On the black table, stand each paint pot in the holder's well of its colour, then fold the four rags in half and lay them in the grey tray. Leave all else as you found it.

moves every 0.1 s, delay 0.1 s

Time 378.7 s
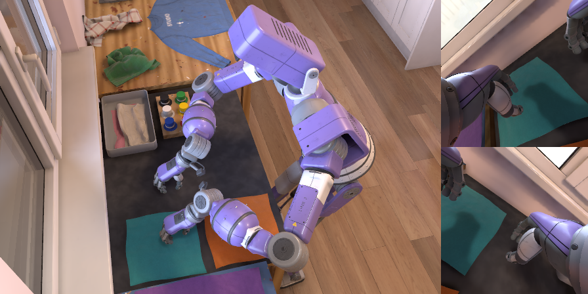C551 R458832465498600499402498482032t515523625i521570626m504571625r487571622e490788544 L466832420498600500598502519033t515477624i521429625m504429625r488429622e550770375

R521504468e503505468 L521503467
R518504473500500501500e504504473 L518503473
R515504480e504504479 L514504479500500500500
R510502486 L509502485
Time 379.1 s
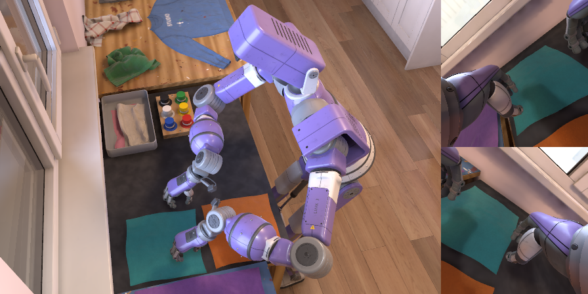C551 R466834453498600500402498482032t515523625i521570626m504571625r487571622e491790533 L474834408498600500598502518033t515477624i521429625m504429625r488429622e560764370

R505501491500501500500 L506502491
R502500496 L502500496
hold
hold
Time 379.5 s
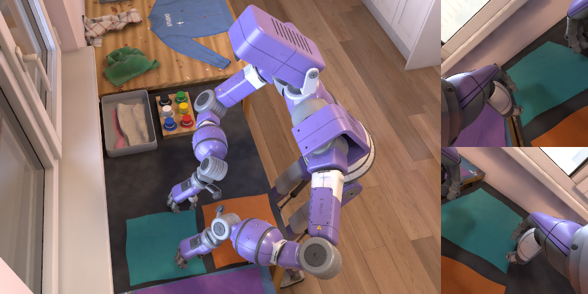C551 R468834450497600500402497483032t515523625i521570626m504571625r487571622e492790530 L476834404498600500598502518033t515477624i521429625m504429625r488429622e563763370

hold
Lt499509500i500507500m500507500r500507500
Lt497518500i501508501m500509502r499510501
Li501508500m500509501r499510500
Li500508500m500510500r500509499
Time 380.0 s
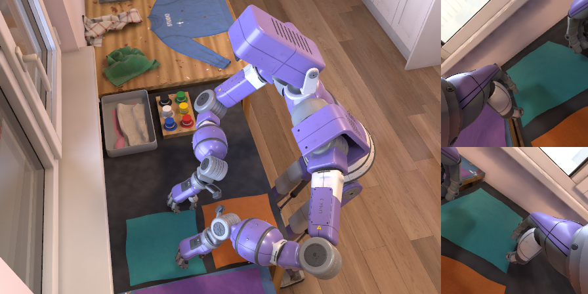C551 R468834450497600500402497483032t515523625i521570626m504571625r487571622e492790530 L476834404498600500598502518036t514486624i521435626m504435626r487435622e562763370

Li499508500m500508499
Li499507500
Lm500502499
hold
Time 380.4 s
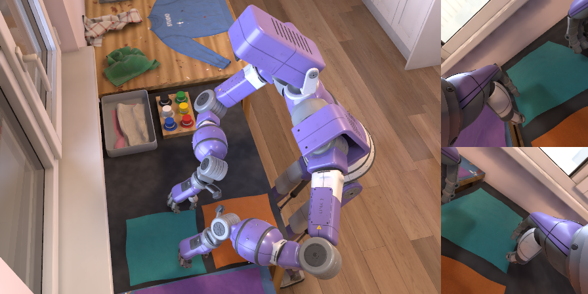C551 R468834450497600500402497483032t515523625i521570626m504571625r487571622e492790530 L476834404498600500598502518035t512495624i521445626m504445626r487443621e562763370

hold
Rt497484500i500492501m499491502r499490501
Rt497482500
Ri500492500m500490500r500489500
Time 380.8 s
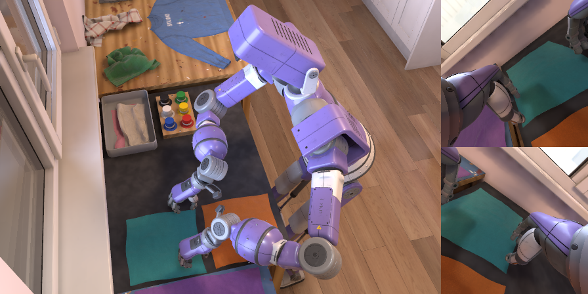C551 R468834450497600500402497483038t513511625i521564627m503564627r486564623e492790530 L476834404498600500598502518035t512495624i521446626m504446625r487444621e562763370

Ri500490499m501490498r501492499
hold
hold
hold
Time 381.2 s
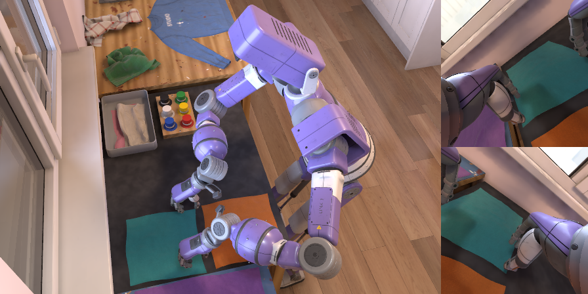C551 R468834450497600500402497483035t512505625i522555626m504555625r487556622e492790530 L476834404498600500598502518035t512495624i521446626m504446625r487444621e562763370

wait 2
R500502500 L500502500
R500504500 L500504500
R500507500 L500507500
R500510500 L499510500
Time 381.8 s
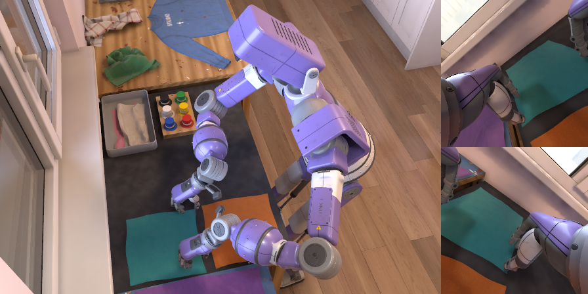C551 R468835450497600500402497483034t512505625i521554626m504554625r487556622e492791530 L476835404498600500598502518035t512495624i521446626m504445625r487444621e562764370

R500515500 L499514500
R500517500 L499517500
R500518500 L499518500
R499517500 L499518500
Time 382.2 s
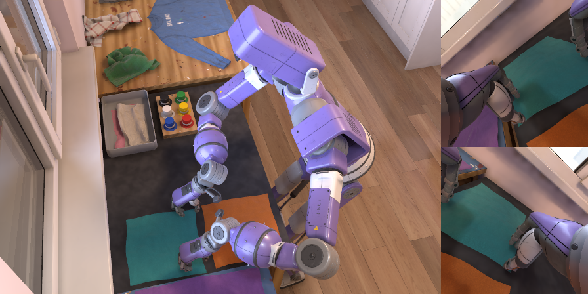C551 R468842450497600500402497483034t512505625i521554626m504554625r487556622e494793530 L476842404498600500598502518035t512495624i521446626m504445625r487444621e561767371

R500516500 L500516500
R500513500 L500513500
R500508500 L500508500
R500505500 L500505500
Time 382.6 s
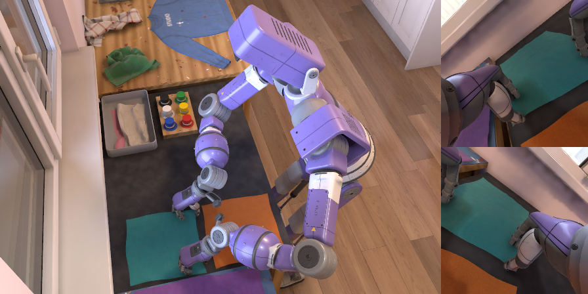C551 R468847450497600500402497483034t512505625i521554626m504554625r487556622e495795530 L476847404498600500598502518035t512495624i521446626m504445625r487444621e561770372

hold
L500501500
R500501500
hold
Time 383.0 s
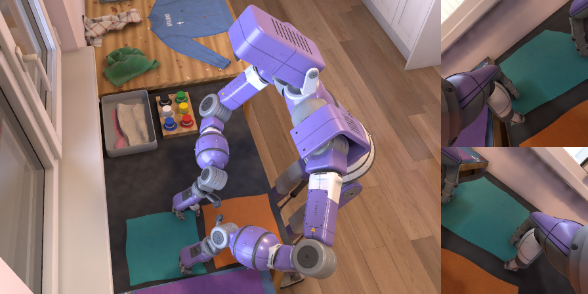C551 R468848450497600500402497483034t512505625i521554626m504554625r487556622e496795530 L476848404498600500598502518035t512495624i521446626m504445625r487444621e560770372

hold
L500501500
R500502500 L500502500
L500503500
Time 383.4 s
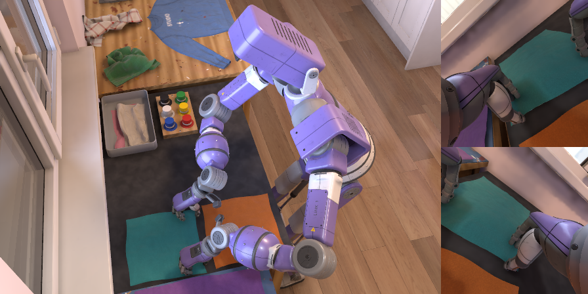C551 R468848450497600500402497483034t512505625i521554626m504554625r487556622e496795530 L476848404498600500598502518035t512495624i521446626m504445625r487444621e560771373

R500503500
L500503500
hold
Rt500498499
Rt500495499
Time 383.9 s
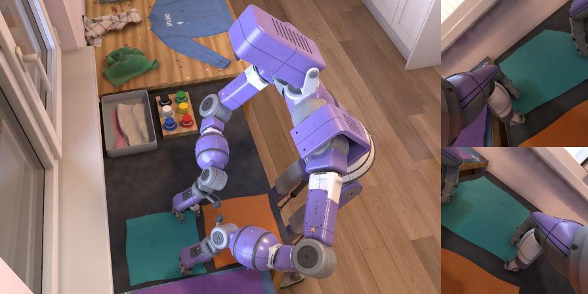C551 R468848449497600499402497483034t512505624i521554626m504554625r487556622e496795530 L475849404497600500598503518035t512496624i521447625m504446625r487444621e560771373

Rt499494499 Lt500501500
Rt500499500
Rt500503501
Rt500504501
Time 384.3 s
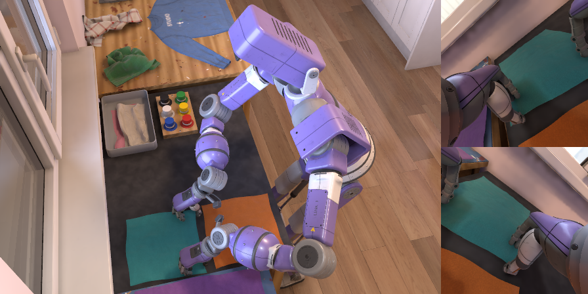C551 R468848449497600499402497483038t512502624i521554626m504554625r487556622e496795530 L475849404497600500598503518035t512496624i521447625m504446625r487444621e560771373

Rt500503500 L501503500t502484500
Lt504469499
R500503500t501503499 Lt505466497
Rt500501500 Lt505466495
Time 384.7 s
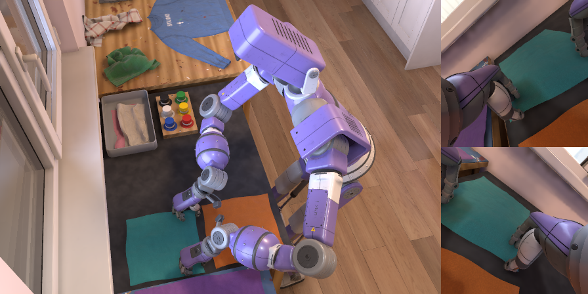C551 R468848450497600499402497483035t512505624i521554626m504554625r487556622e496795530 L476848404498600500598502518024t513484625i521446626m504446625r487444621e560771373

Lt506467491
Rt500499500 Lt501493498
Rt499498500 Lt499505501
Rt499497500 Lt499509502
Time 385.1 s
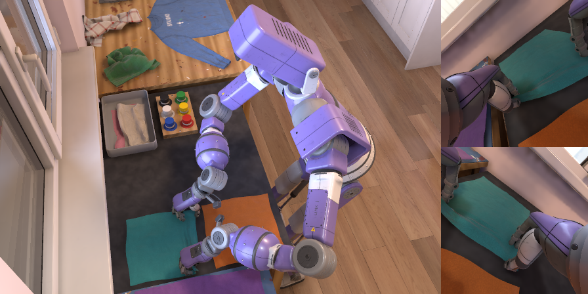C551 R468848449497600499402497483034t512505624i521554626m504554625r487556622e496795530 L476849404497600500598503518000t517462622i521446625m504446625r487444621e560771373

Rt499499500 Lt499509502
Rt500501501
Rt500503501 Lt500504501
Rt500504501 Lt499507501
Rt500502501 Lt499509502
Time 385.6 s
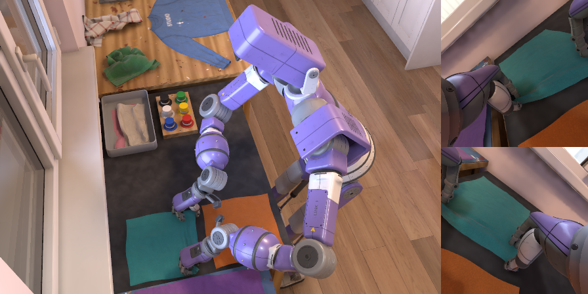C551 R468848449498600499402497483034t512505625i521554626m504554625r487556622e496795530 L475849404497600500598503518008t516470624i521447625m504446625r487444621e560771373

Rt502512500 Lt499511502
Rt503521500
hold
hold
Rt503513499
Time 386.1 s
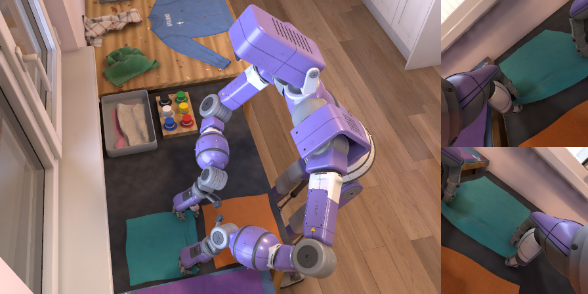C551 R469848449498600500402498482024t513515626i521555626m504554625r487556622e496795530 L475848404497600500598503518012t515473625i521446626m504446625r487444621e560771373

R498504501500500501500 Lt500506501
Lt500505501
Lt500503501
Lt501501501
Lt501499501
hold
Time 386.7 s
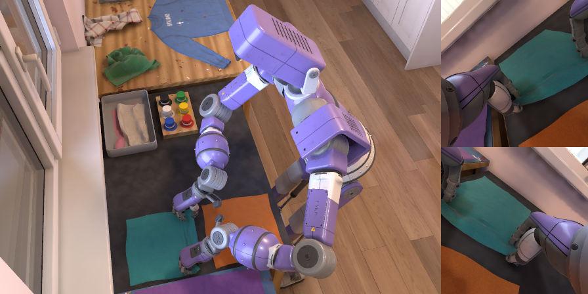C551 R468848449498600499402498482020t514520625i521555626m504554625r487556622e496795530 L476848404498600500598502518013t515473626i521446626m504446625r487444621e560771373

Lt501499500
hold
Rt501511499i500496500m500498500r500497500 Lt500491499i500503500m500502500r500503500
Rt501513499i500494499m500495500r500494500 Lt500489499m500504500r500505500
R498503501i499493498 Lt500488498i500504499m500504500r500505500
Rt501512499m500495500r500494500 Lt500487498i500505498m500505500r500505500
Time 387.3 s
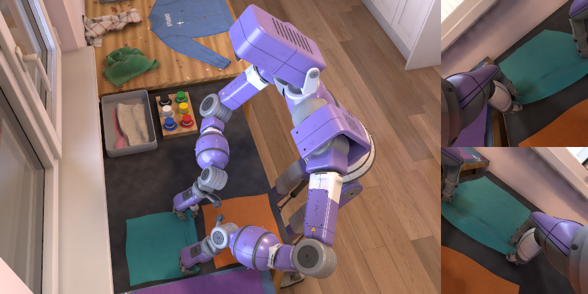C551 R469848449498600499402498482012t514524625i521550625m504551625r487552622e496795530 L476848405498600500598502518007t515471626i521449626m504448625r487447622e560771373

R497503500t501511499m500496500 Lt500487498i500504499m500505500r500505500
Rt501510499i500499500
Rt501511499 Lt501488499
Rt501512499 Lt501487498
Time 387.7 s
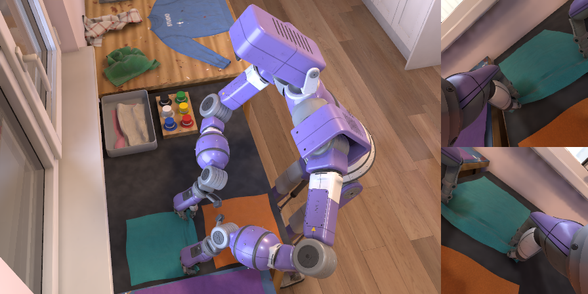C551 R469848449498600499402498482003t514529626i521548625m504547626r487548622e496795530 L476848405498600500598502518000t514467626i521452625m504453625r487452622e560770373

Rt501512499 Lt501486498
Rt501515496i500496498m500497498 Lt502474491i499509496m501505497
Rt503532488i498486494m500492496 Lt505459481i498518491m501510494
Rt506545477i497477488m501488493 Lt507448469i497526485m502514491
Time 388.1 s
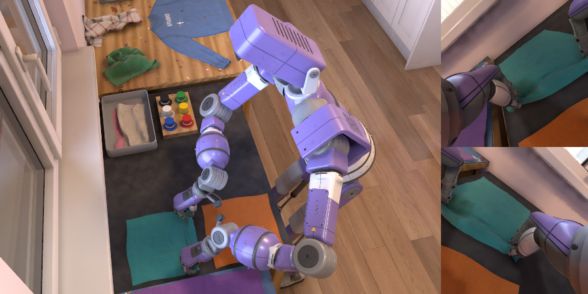C551 R469848449498600499402498482000t514533626i521548625m504548626r487547622e496795530 L476848405498600500598502518000t514465627i521452625m504453626r487453622e560770373

Rt508547472i495475485m502486491
Ri495476486m502487492 Li497525486
Lt508451471
Lt508452471m502513492
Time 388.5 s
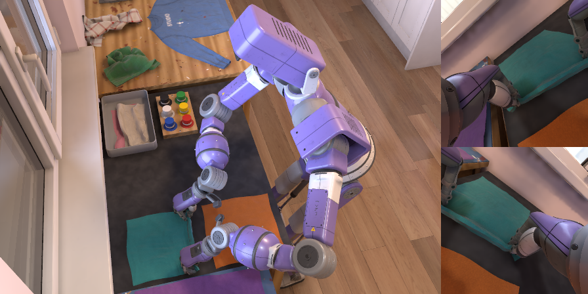C551 R468848449498600499402498482000t513538625i522547625m504547625r487547622e496795530 L476848405498600500598502518000t514462626i521452625m504453625r487453622e560771373

Rm501486492
hold
Rt508545473
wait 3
R499501501 L499502498
R498499501 L499500498
R498494500 L498495498
R497489500 L498489499
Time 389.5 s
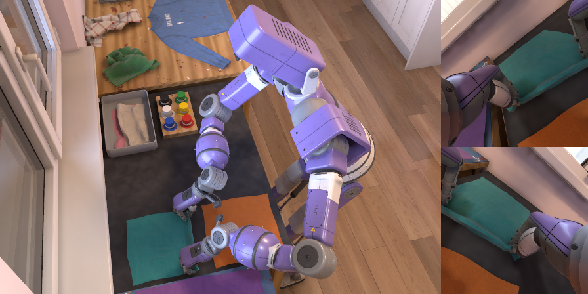C551 R468848449498600499402498482000t513538625i521547625m504548625r487547622e496795530 L476848405498600500598502518000t514462626i521451625m504453625r487453622e560770372

R497484500 L498483499
R495480500 L497480499
R493476499 L495477499500500499500
R491473499 L492473498
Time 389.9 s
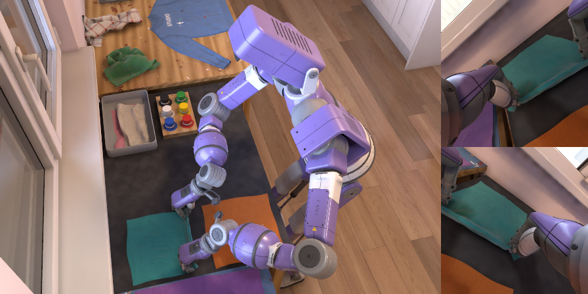C551 R466841449498600499402497483000t513538625i521547625m504548625r487547622e494793530 L475841405498600500598502518000t514462626i521451625m504453625r487453622e560767371

R489470498e489485497 L489470497
R488469498501500499500e487483496 L488468497
R487467497e488483495 L488468497
R488469498e490485495 L488469497500500499500
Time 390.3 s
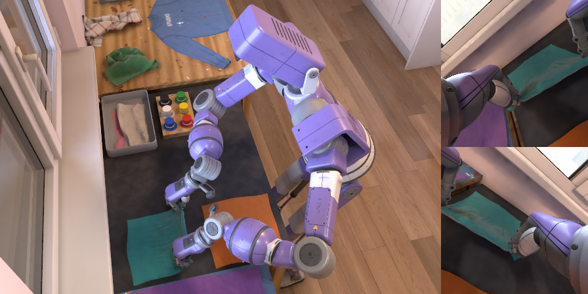C551 R462830448498600500402498483000t513538625i521547625m504548625r487547622e490788529 L471830404498600500598502518000t514462626i521451625m504453625r487453622e559764371

R487468498e491484496 L487468498
R487468498e491483496 L487467498
R487468498 L488468498
R488468499500499499500 L488468498
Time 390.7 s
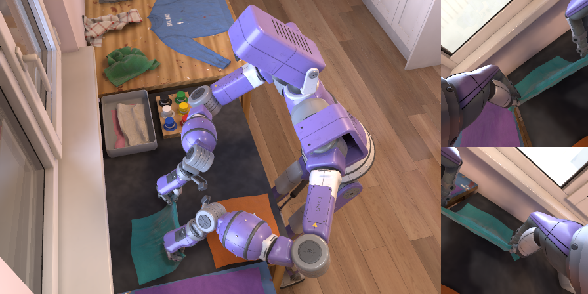C551 R457816447498600500402498483000t513538625i521547625m504548625r487547622e485780526 L465816403499600500598501518000t514462626i521451625m504453625r487453622e555759370

R488467499 L489467499500499499500
R489466500 L489466500
R490467501 L491467501e489488501
R491466501e491479498 L491466501
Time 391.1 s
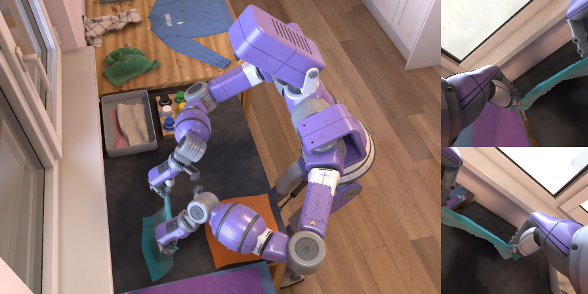C551 R453804447499600500402499482000t513538625i521547625m504548625r487547622e483775525 L461804403500600500598500519000t514462626i521451625m504453625r487453622e552757371

R491467502500499500500e489471501 L492467502
R491468504e488465506 L492468503500499500500
R489469508500499500500e489465510 L490469508
R489472514e490470515 L490473514
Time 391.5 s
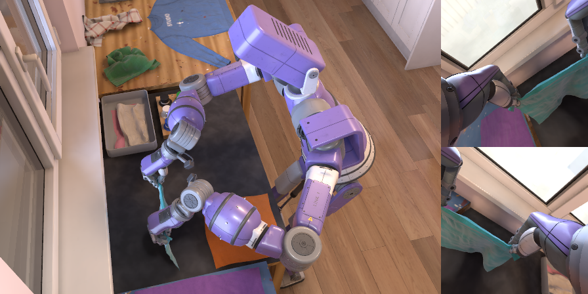C551 R448788448499600500402499481000t513538625i521547625m504548625r487547622e478760526 L457788404500600500598500520000t514462626i521451625m504453625r487453622e546751372

R488477521e492475522 L489478521
R489483527e495484527 L489483526
R489490531500499500500e497494529 L490490530500499500500
R490496533e499500531 L491496532
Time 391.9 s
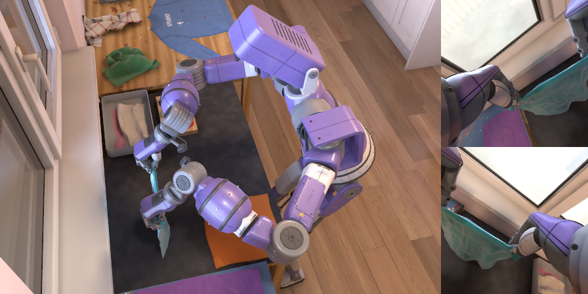C551 R444780457499600500402499481000t513538625i521547625m504548625r487547622e475753536 L453780413500600500598500520000t514462626i521451625m504453625r487453622e536749376

R490498533 L491499533
R490498533 L490498533
R491500533 L491500533
R491500533 L490500533
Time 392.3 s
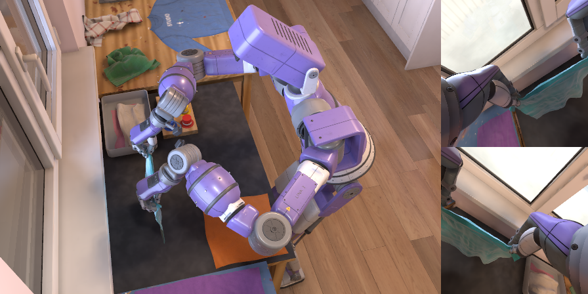C551 R440779469499600500402499480000t513538625i521547625m504548625r487547622e476754546 L450779425500600500598500521000t514462626i521451625m504453625r487453622e529750381

R490500533 L491500533
R490501534 L491501533
R490501534e508499531 L490500533e479497521
R491501533 L490501533e480496521
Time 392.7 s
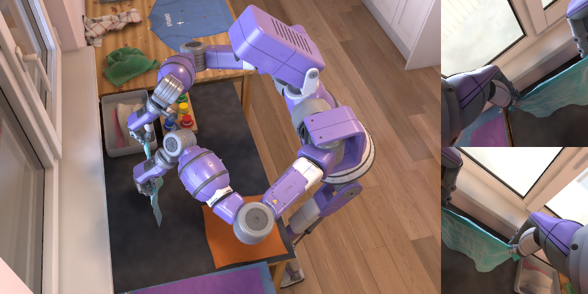C551 R437779483499600500402499480000t513538625i521547625m504548625r487547622e478755558 L446779439500600500598500521000t514462626i521451625m504453625r487453622e519750389

R490500534 L491501533
R491501534 L491502533
R491501532 L491501532
R492501530 L492501530
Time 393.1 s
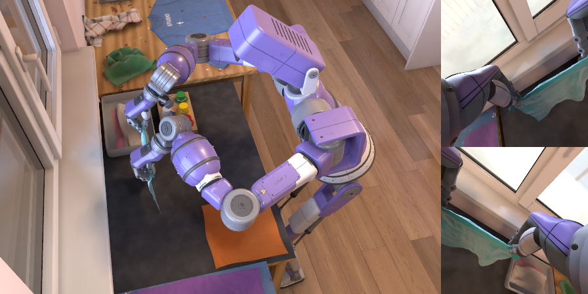C551 R432779498499600500402499480000t513538625i521547625m504548625r487547622e483755572 L442780454500600500598500521000t514462626i521451625m504453625r487453622e509749401

R493501526 L493501525
R494500523 L494501522
R494501518 L495500517
R495500514 L496500513
